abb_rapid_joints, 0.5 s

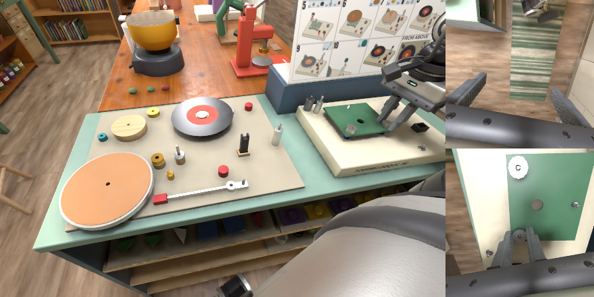R joints 95 116 -91 104 -91 93 -92, 214 -580 76, 0 0 -100, 98 -18 0, 22. L joints 144 85 -115 125 111 -111 103, 290 350 210, 0 0 -100, -87 50 0, 110. Torso joints 324. Base. Head -32 48. Camera 107 -42 395, 57 -35 -74, -53 -85 0
T_ROB_R: MoveAbsJ [94.9,116.0,-91.4,103.5,-91.4,93.5,-92.4], vmax, fine, tool0;
T_ROB_R: g_MoveTo 22.5;
T_ROB_L: MoveAbsJ [144.3,85.0,-114.8,124.8,111.3,-111.3,103.1], vmax, fine, tool0;
T_ROB_L: g_MoveTo 109.9;
Set_torso [323.8];
Set_base [0.0,0.0,0.0];
Set_head [-32.0,47.9];

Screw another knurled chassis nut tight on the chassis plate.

T_ROB_R: MoveAbsJ [97.0,116.0,-92.7,103.5,-92.2,94.3,-31.2], vmax, fine, tool0;
T_ROB_R: g_MoveTo 11.2;
T_ROB_L: MoveAbsJ [144.2,85.1,-114.8,124.8,111.2,-111.2,103.1], vmax, fine, tool0;
Set_torso [324.6];
Set_head [-31.8,47.9];
